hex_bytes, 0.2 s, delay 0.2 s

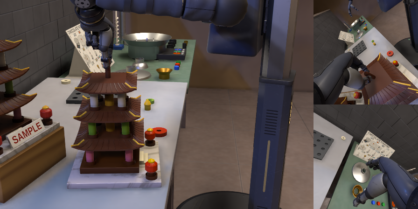R 36 224 1893, 0 100 0, -95 0 32, 96, tips 15 -12 123, 21 106 124, 4 106 125, -13 107 122, -28 104 102. L -127 244 1006, 1 99 11, -9 11 -99, 1, tips 16 -35 124, 17 -58 126, 6 -45 63, -10 -43 56, -22 -41 51. Base. Camera 540, 0 34 94, 100 0 0

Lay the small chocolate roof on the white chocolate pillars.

800800800800800800000800800800800800800800800800800800800800800800800800800800800800EFB8038298047F97D2804800800800800800800800800800800800800
